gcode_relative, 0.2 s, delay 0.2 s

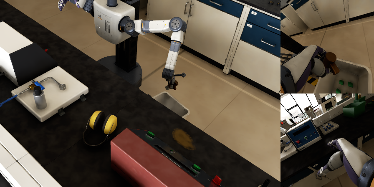R 368 -75 978, 51 69 -52, 79 -61 -3, 96, tips 15 -12 123, 21 106 124, 4 106 125, -13 107 122, -28 104 102. L 40 610 510, -11 14 -98, 83 56 -1, 33, tips 11 -21 124, 22 -68 125, 4 -71 126, -14 -67 122, -28 -88 110. Camera 1430 1414 1939, -56 -44 -70, -66 75 6

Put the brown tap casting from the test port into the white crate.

T1 G91 G1 X0.0 Y0.1 Z-15.3
T2 G91 G1 X0.0 Y0.1 Z-15.4 A0.0 B0.0 C0.0 S17.7
